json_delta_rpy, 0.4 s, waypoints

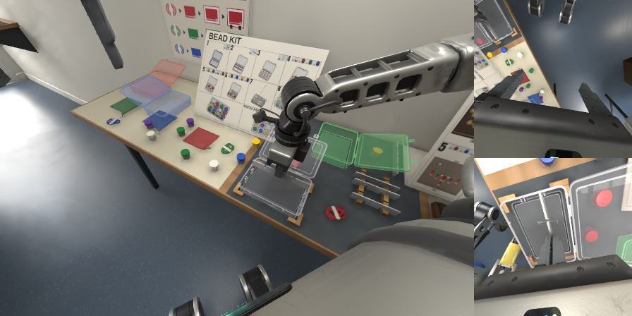R 325 -245 62, 0 0 -100, 59 -81 0, 2. L 396 76 353, 0 0 -100, 0 100 0, 110. Base. Head -23 49. Camera 112 -31 435, 61 -26 -75, -39 -92 0

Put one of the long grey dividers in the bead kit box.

{"right": {"position": {"x": -1.5, "y": -0.8, "z": -7.5}, "rotation": {"roll": 0.5, "pitch": -0.2, "yaw": 0.0}, "grip": 0.00}, "left": {"position": {"x": 0.0, "y": 0.0, "z": 0.1}}, "base": {"forward": -0.3, "left": 0.0, "turn_left": 0.0}}
